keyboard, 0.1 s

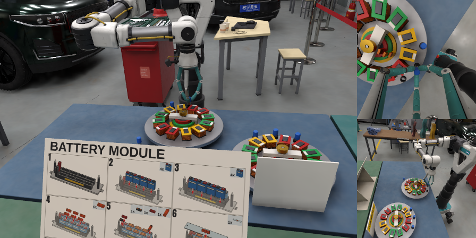R 22 502 1046, -1 100 0, 17 0 99, 11, tips 0 -10 198, 10 6 199, -11 7 199. Base. Camera 573, -2 49 87, 100 4 0

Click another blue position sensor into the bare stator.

> f1 w1 z4
